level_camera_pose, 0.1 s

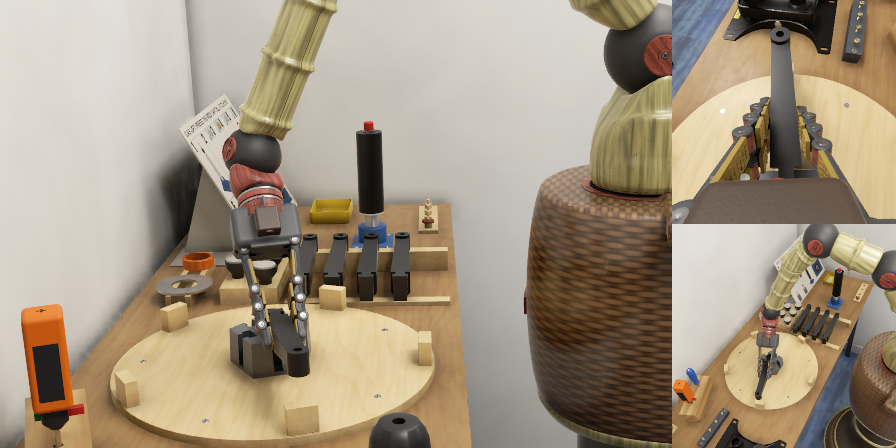R -91 485 1184, 15 71 -69, -98 0 -21, 28. Base. Camera 582, -1 28 96, 100 4 0
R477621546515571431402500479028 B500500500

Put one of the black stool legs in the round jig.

R477625546515571431402500479018
